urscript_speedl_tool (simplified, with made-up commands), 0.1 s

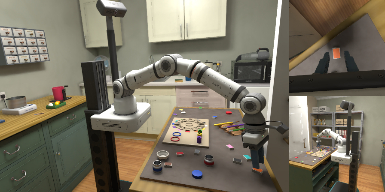R 393 431 604, 9 99 -12, -77 0 -64, 36. Base. Camera 486, -2 24 97, 100 7 0

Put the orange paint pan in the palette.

speedl(in_tool([-0.004, -0.005, 0.013, 0.00, 0.00, 0.00]), a=5)
rq_move(172)
set_base([0.000, 0.000, 0.00])
